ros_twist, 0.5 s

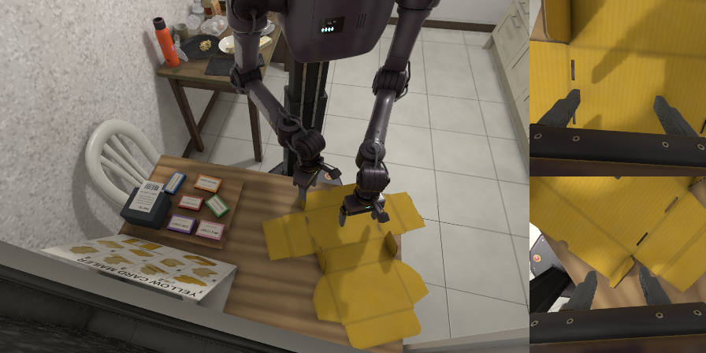R 355 -117 98, 10 3 -99, 71 -70 5, 57. L 464 25 42, 11 1 -99, 2 -100 -1, 100. Base. Camera 804 -309 906, -55 6 -83, 18 98 -5

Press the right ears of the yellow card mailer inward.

right_twist: {linear: {x: -0.010, y: -0.024, z: 0.003}, angular: {x: -0.12, y: 0.07, z: 1.13}}
right_gripper: {position: 0.080}
left_twist: {linear: {x: 0.009, y: -0.034, z: 0.001}, angular: {x: 0.00, y: 0.00, z: 0.00}}
left_gripper: {position: 0.100}
cmd_vel: {linear: {x: 0.000, y: 0.000}, angular: {z: 0.000}}
